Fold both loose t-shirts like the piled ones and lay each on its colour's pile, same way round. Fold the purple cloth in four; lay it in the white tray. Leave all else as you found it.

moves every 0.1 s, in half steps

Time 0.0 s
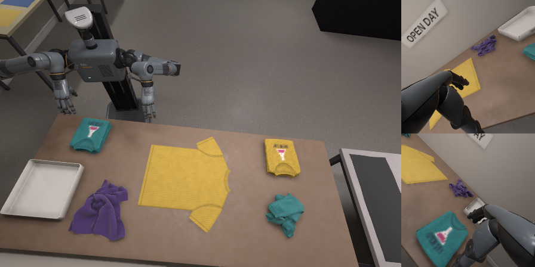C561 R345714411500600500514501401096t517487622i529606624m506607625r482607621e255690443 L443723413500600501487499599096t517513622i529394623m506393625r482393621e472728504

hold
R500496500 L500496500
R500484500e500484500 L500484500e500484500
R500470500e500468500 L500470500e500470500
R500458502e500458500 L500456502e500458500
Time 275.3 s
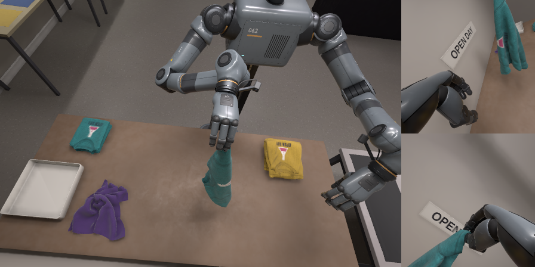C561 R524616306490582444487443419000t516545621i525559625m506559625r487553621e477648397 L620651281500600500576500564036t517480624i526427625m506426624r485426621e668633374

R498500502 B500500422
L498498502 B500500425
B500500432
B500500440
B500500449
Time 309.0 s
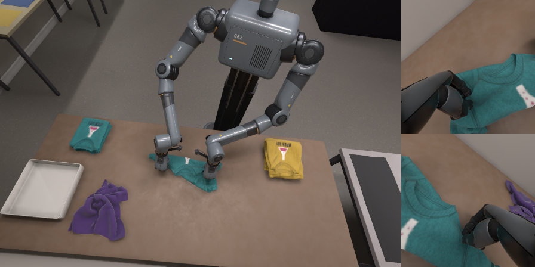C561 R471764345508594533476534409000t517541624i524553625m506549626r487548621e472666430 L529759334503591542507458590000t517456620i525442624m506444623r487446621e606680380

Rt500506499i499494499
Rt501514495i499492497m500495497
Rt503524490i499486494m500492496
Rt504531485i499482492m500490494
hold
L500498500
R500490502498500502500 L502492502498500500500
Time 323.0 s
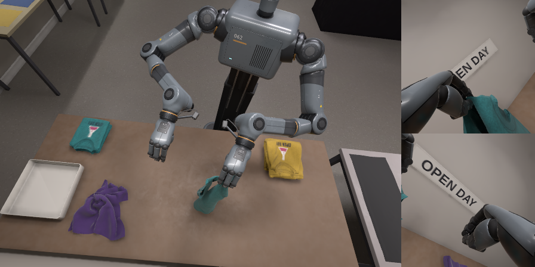C561 R477663315484589458475455414000t516540623i524551625m506550624r487551621e456650438 L532663293484589458538545581000t517455621i524442625m506444624r487448621e632661356

hold
hold
hold
hold
hold
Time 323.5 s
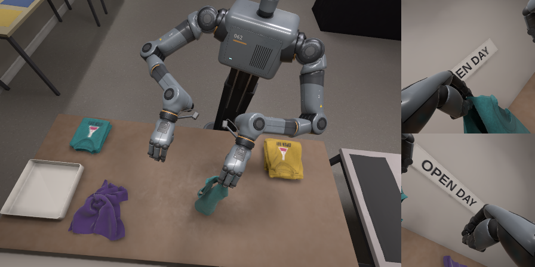C561 R477663315484589458475455414000t516540623i524551625m506550624r487551621e456650438 L532663293484589458538545581000t517455621i524442625m506444624r487448621e632661356

hold
hold
hold
hold
hold
Rt500502499
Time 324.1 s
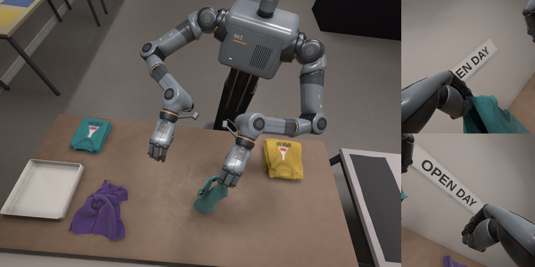C561 R477663315484589458475455414000t516540623i524551625m506550624r487551621e456650438 L532663293484589458538545581000t517455621i524442625m506444624r487448621e632661356

hold
hold
Rt501502499
hold
hold
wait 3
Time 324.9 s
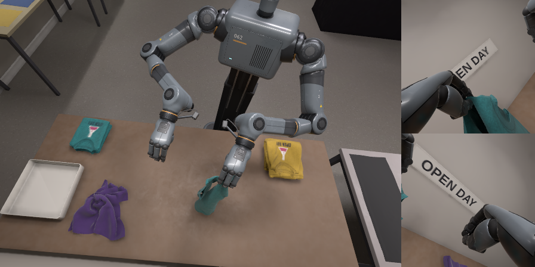C561 R477663315483589458475455414000t516540623i524551625m506550624r487551621e456650438 L532663293484589458538545581000t517455621i524442625m506444624r487448621e632661356

R500502502500498496500t501503500 L502492504500502500500
R501506506503494490500t501501500i500500499m500502500r500502500 L501484506500506500500
R501510508506492485500t501497501i501505500m500507501r499506500 L501474508500508500500
R501512510507490479500m500505500r500505500 L501468512500510500500
R503514510507488477500t500493500i501509500m500508500r499508500 L503466512500510500500
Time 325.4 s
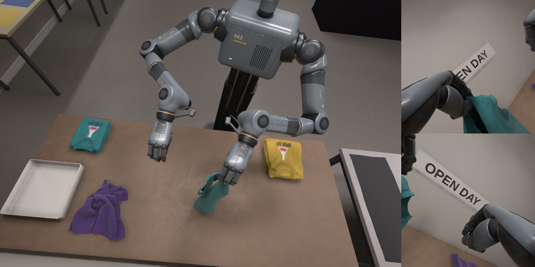C561 R478665316496592460475461412000t517538623i524555625m506555625r487556621e455649440 L532658295481589459542545579000t517455621i524442625m506444624r487448621e634660356

R503514510507488477500t500497500i500503500m500503500r500503500 L503468512500510500500
R505514509507488477500t500494500i501506500m500506500r499506500 L503468512500510500500
R505512507507488477500t500497500i500502500m500503500r500503500 L501468510500512500500
R505512505507488479500t500494500i501506500m500506500r499506500 L501470510500512500500
R507514505507488479500t500497500i500502500m500502500r500502500 L503472512500510500500
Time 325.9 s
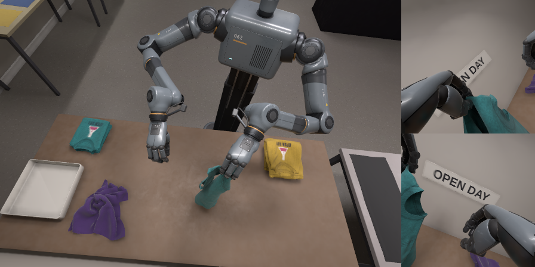C561 R480669318520592467478471407014t517531623i525562624m506562624r486563621e452646444 L532650298477589461550545574000t517455621i524442625m506444624r487448621e636656354

R508514503507488477500t500494500i501506500m500505500r500505500 L503474512500510500500
R508512503507488477500t500497500i500503500m500502500r500502500 L501476512500512500500
R508512501507488477500t500495500i501505500m500506500r500505500 L501476512500512500500e513484493
R508512499507488477500t500498500i500502500m500503500r500502500 L503476510500510500500e515484494
R508512497507488477500t500495500i500504500m500505500r500505500 L503480510500512500500
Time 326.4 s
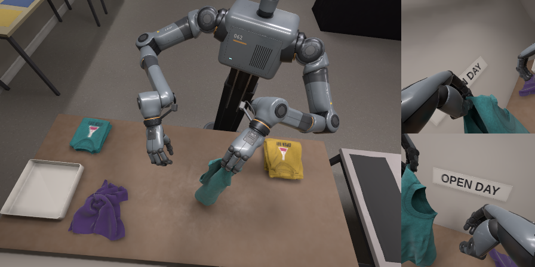C561 R483673319541588475483480403026t517526623i525568624m506568624r486568621e451643443 L532644301474589463556545569000t517455621i524442625m506444624r487448621e639653353

R510512497507488479500t500497500m500502500r500502500 L503482510500512500500
R512512497507488479500t500495500i500505500m500504500r500505500 L501482512500512500500
R515512496507488477500t500497500i500502500m500502500r500502500 L501480512500514500500
R515512496507488477500t500496500i500504500m500504500r500504500 L503482512500514500500
R517512496509488477500i500502500 L503484510500512502500
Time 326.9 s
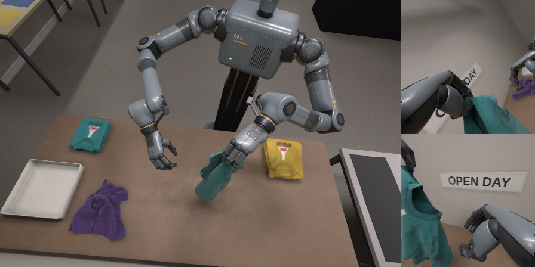C561 R487676318563577487492489401037t517520623i526573625m506574624r485574621e453645439 L533639304470589467565545561000t517455621i524442625m506444624r487448621e642650352

R519512494509488479500t500496500i500504500m500504500r500504500 L501484510500512502500
R519512492507488479500i500502500 L501484510500514500500
R519512492507488477500t500496500i500504500m500504500r500504500 L503486512500514500500
R521512490507488477500t500498500i500502500m500502500r500502500 L503488512500514500500
R523512491507488479500t500496500i500504500m500504500r500504500 L503488510500512500500
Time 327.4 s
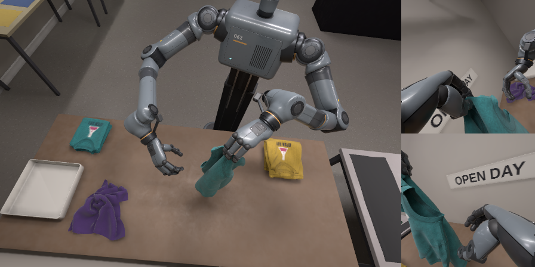C561 R492678317577564498501496400046t517515623i526578625m506579625r485579621e458650431 L533635307465589470571545554000t517455621i524442625m506444624r487448621e644648352

R523512491507488479500t500498500i500502500m500502500r500502500 L501488510500512500500
R519508492506492483500t500497500i500503500m500503500r500503500 L501492510500510500500
R513506493503494488500t500498500i500502500 L501494506500508500500
R506504497503496494500
L500498502
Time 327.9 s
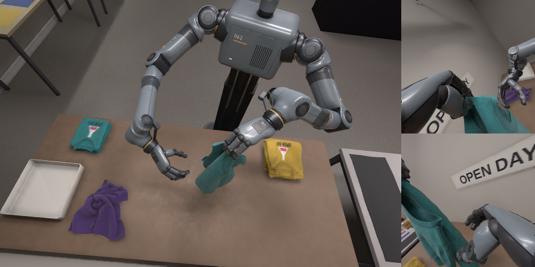C561 R498680315586550508510500400054t517512623i527582625m506582624r484582621e463652424 L533633309463589474576545547000t517455621i524442625m506444624r487448621e646646352

hold
hold
hold
hold
hold
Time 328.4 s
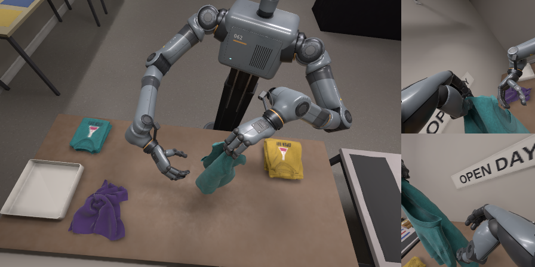C561 R498680315586550509510500400054t516512623i527582625m506582624r484582621e463652424 L533633309463589474576545547000t517455621i524442625m506444624r487448621e646647352

hold
hold
hold
hold
hold
hold
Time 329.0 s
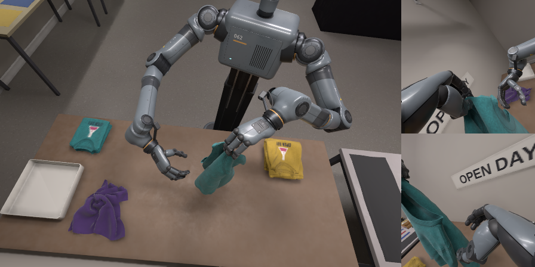C561 R498680315586550509510500400054t516512623i527582625m506582624r484582621e463652424 L533633309463589474576545547000t517455621i524442625m506444624r487448621e646647352

hold
hold
hold
hold
hold
R510502501500498498500m500499500
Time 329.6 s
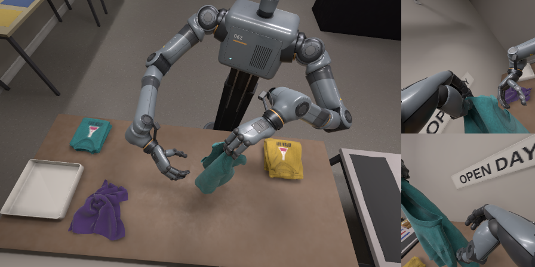C561 R498680315586550509510500400054t516512623i527582625m506582624r484582621e463652424 L533633309463589474576545547000t517455621i524442625m506444624r487448621e646647352

R520504504t500502500i500498500m500498500r500498500
R530508505500496498500t500505500m500499500
R536510506500494498500t500503500i500498500m500498500e504504498
R539514509500492496500t500504500i500498500r500497500
R539514509500492498500t501509499i500494499m500496499r500497500
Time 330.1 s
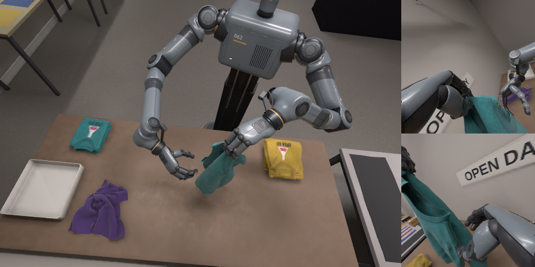C561 R507683317587548513515500401047t517516623i526579625m506580624r485579621e465654423 L533633309463589474576545547000t517455621i524442625m506444624r487448621e646647352

R541516507500494498500t501500500i500499500m500499500r500497500
R539514507500494498500t500505500i500497500m500498500
R537516508t500497501i500500501
R535518508m500498500r500499500
R535520508
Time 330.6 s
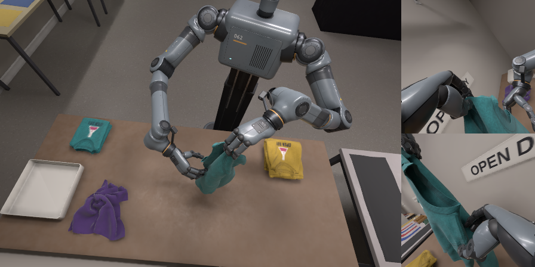C561 R517687319587547516518500402043t517518624i526577625m506577624r485577621e467657423 L533633309463589474576545547000t517455621i524442625m506444624r487448621e646647352

R535520508t500499500
R530516505
R522512503
hold
R504502502
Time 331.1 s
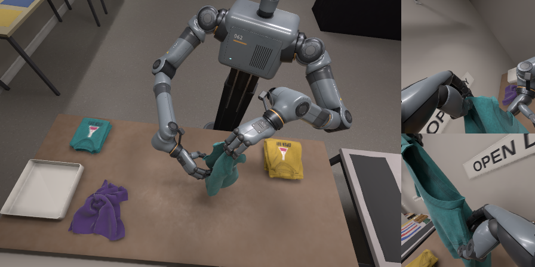C561 R523691319587547516518500402043t517517624i526577625m506576624r485577621e469660424 L533633309463589474576545547000t517455621i524442625m506444624r487448621e646647352

R500500502
hold
hold
hold
hold
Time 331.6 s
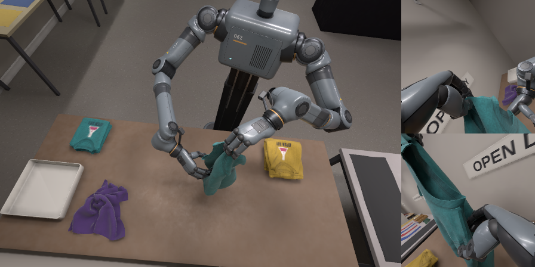C561 R523691320587547516518500402043t517517624i526577625m506576624r485577621e469660424 L533633309463589474576545547000t517455621i524442625m506444624r487448621e646647352

hold
hold
hold
hold
hold
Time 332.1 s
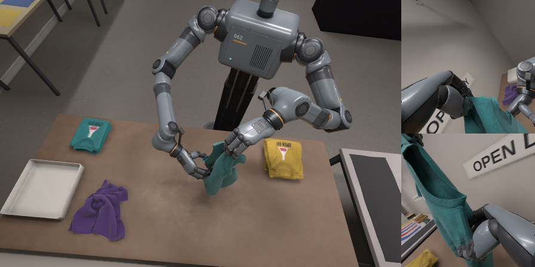C561 R523691320587547516518500402043t517517624i526577625m506576624r485577621e469660424 L533633309463589474576545547000t517455621i524442625m506444624r487448621e646647352

hold
hold
hold
hold
hold
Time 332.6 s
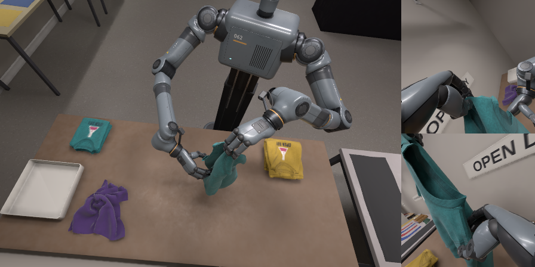C561 R523691320587547516518500402043t517517624i526577625m506576624r485577621e469660424 L533633309463589474576545547000t517455621i524442625m506444624r487448621e646647352

hold
hold
hold
hold
hold
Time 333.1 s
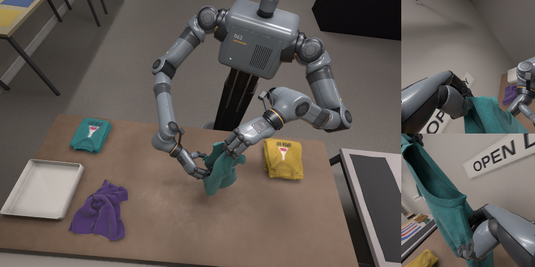C561 R523691320587547516518500402043t517517624i526577625m506576624r485577621e469660424 L533633309463589474576545547000t517455621i524442625m506444624r487448621e646647352

hold
hold
hold
hold
hold
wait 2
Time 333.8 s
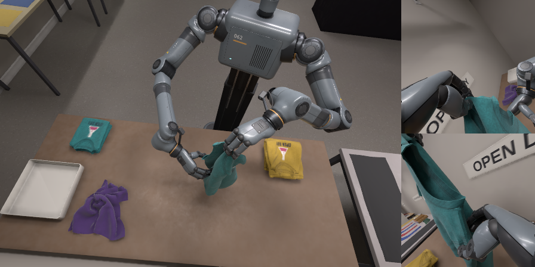C561 R523691320587547516518500402043t517517624i526577625m506576624r485577621e469660424 L533633309463589474576545547000t517455621i524442625m506444624r487448621e646647352

hold
hold
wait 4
R502500500t500503500i500497500m500497501r500497500
R504500500t500506499i500496499m500499500r501494500
R504498498t500502500i500497500m500498500r500498500
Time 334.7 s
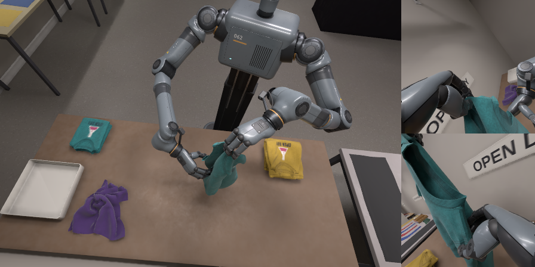C561 R523691320587547516518500402038t517520624i526574625m506575625r485574621e469660424 L533633309463589474576545547000t517455621i524442625m506444624r487448621e646647352

R504498498t500504500i500495500m500495500r500495500
R506498501t500503500
R506498501t500504500i499494500m500495500r501494500
R504498500t500504500i500495500m500495500
R504498498t500504500m500496500
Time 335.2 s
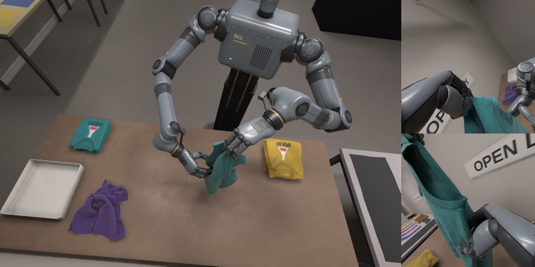C561 R524690319587547516518500402026t517525624i525567625m506568625r486567621e469660424 L533633309463589474576545547000t517455621i524442625m506444624r487448621e646647352

Rt500506499i500496499m500498499r500496500
Rt501516496i499490497m500495498r501494500
Rt502523493i499486496m500493498
Rt502522492i499487496m500493498r500496499
Rt502515494i499491497m500494498r500496499
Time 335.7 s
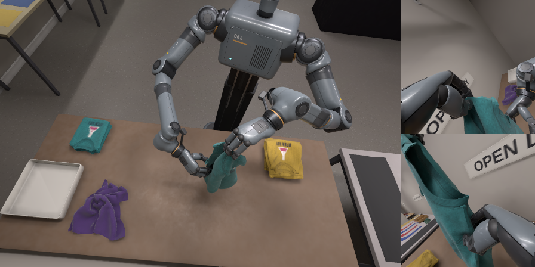C561 R525690319587547516518500402000t518542620i524557622m506560623r486560621e469660424 L533633309463589474576545547000t517455621i524442625m506444624r487448621e646647352

Ri499490497m500495499r500496500
Rt502513494i499489496
Rt502515494i499487496m500495499r500497500
Rr500497500
Rt502516493i499486495m500494498
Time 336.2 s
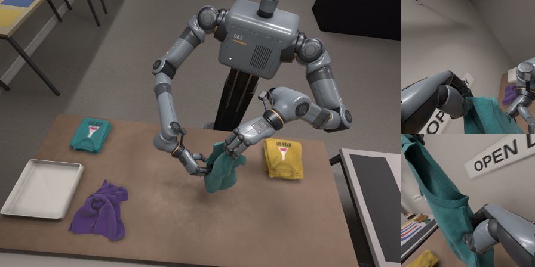C561 R525690319587547516518500402000t517543620i524557624m506558623r487556621e469660424 L533633309463589474576545547000t517455621i524442625m506444624r487448621e646647352

Rt503517492i499485494r500497500
Rm500494498
Rt503518492m500494498
hold
Rm500494498
Ri499485494m500493497
Ri499484494r500499500
hold
Rt503519491
Rm500493497
hold
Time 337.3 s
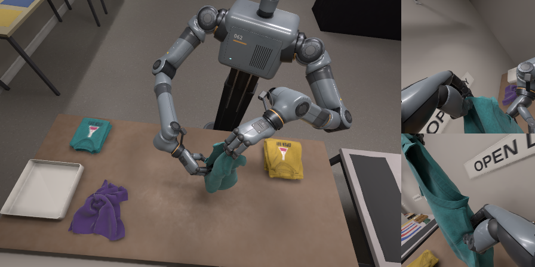C561 R525690319587547516518500402000t517542621i524556624m506556624r487551621e469660424 L533633309463589474576545547000t517455621i524442625m506444624r487448621e646647352

R494496499498502504500 L500498496498498500500
R488490497495506507500t503520491i499484493 L499494490
R481482494495508511500r500499500e479480510 L500492486498496500500
R477478491494510515500 L500490482498492502500
R473476491492512517500 L501492478498492502500
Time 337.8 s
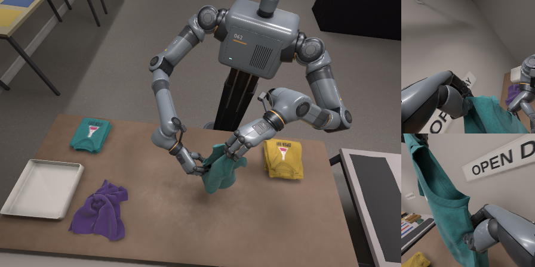C561 R521687317583555510513498401000t517543621i524556624m506556624r487551621e465656426 L533632306464589471574546549000t517455621i524442625m506444624r487448621e645646351

R473476491492512517500 L501494478500492502500
R473474489492510517500 L501494478498492502500
R475476489492510517500 L501494478498492502500
R473476489492512517500 L501496478498492502500
R471476491492512517500 L501498478498492502500
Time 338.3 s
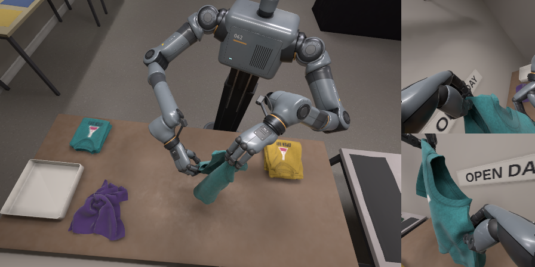C561 R513682314573568497503492400000t517543621i524556624m506556624r487551621e460650428 L533630300465588467569548554000t517455621i524442625m506444624r487448621e643646350

R473476491492512515500 L501500478498492502500
R473476491492512515500 L501500478498492502500
R471476491492512517500 L503502476498492502500
R471476491492512517500m500493497 L505504478498494502500
R471476491492510517500 L505506478498492500500
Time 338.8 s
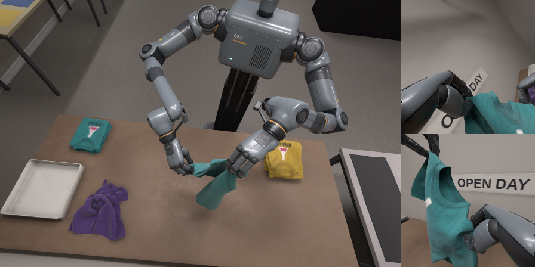C561 R504676311561578484494485401000t517543621i524556624m506556624r487551621e456646431 L534631293466586463565550557000t517455621i524442625m506444624r487448621e641647350

R473476491492510517500 L503508478498492500500
R473476491492512517500 L503506476498492502500
R473476489492512517500 L503508478498492502500
R473476489492512517500m500493497 L500508480498492502500
R475476489492512517500 L498510480498492502500
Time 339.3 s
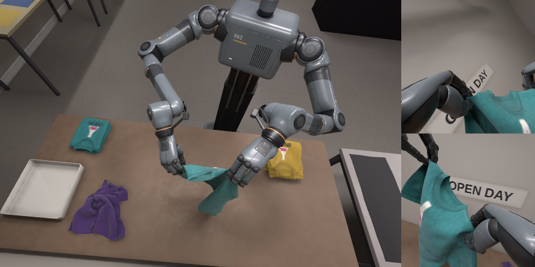C561 R497670308547584474487477404000t517543621i524556624m506556624r487551621e455644432 L534632288468586459560551561000t517455621i524442625m506444624r487448621e639648350

R475478489494512517500 L498512480498492502500
R477478487494512517500 L498516480498492502500
R478478485492512517500 L496518479498492502500
R477480487492510517500 L496518479498492502500
R477478487492510517500 L496520481498494502500
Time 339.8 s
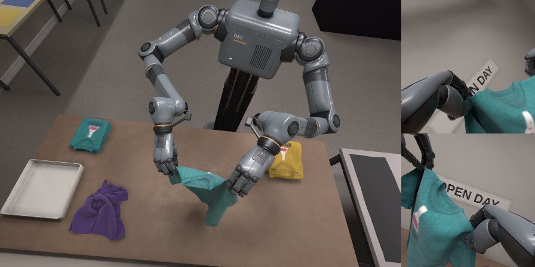C561 R489664304527589463481467407000t517543621i524556625m506556624r487551621e456645430 L533637281470584455555554564000t517455621i524442625m506444624r487448621e636651350

R480480486492512515500e503498490 L496522481498494502500
R482480486492512517500 L496522481498492502500
R482482486492512517500i499483493 L496522481498492502500
R482484484492512517500 L496522481498492502500
R484484484492512517500t503520491 L494520481498492502500
